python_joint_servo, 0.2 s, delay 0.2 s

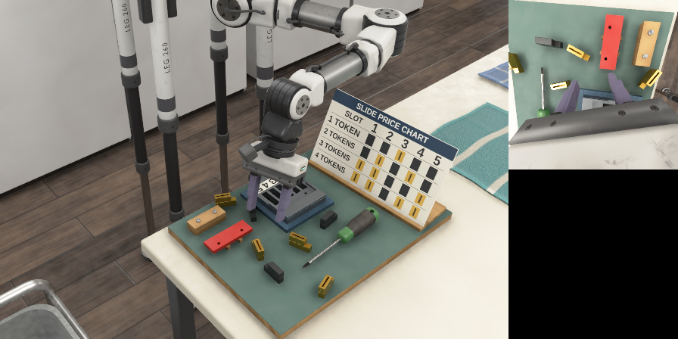R joints -36 90 87 110 -87 -74 -12, 715 -221 74, 14 -29 -95, -89 -45 0, 53. Torso joints 648. Camera 1483 -721 915, -66 41 -63, 52 85 0
arm.servo_j([-0.621, 1.568, 1.524, 1.923, -1.519, -1.291, -0.207])
arm.gripper.move(0.053)
torso.move(0.648)

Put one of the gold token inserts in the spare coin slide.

arm.servo_j([-0.615, 1.552, 1.514, 1.811, -1.534, -1.301, -0.102])
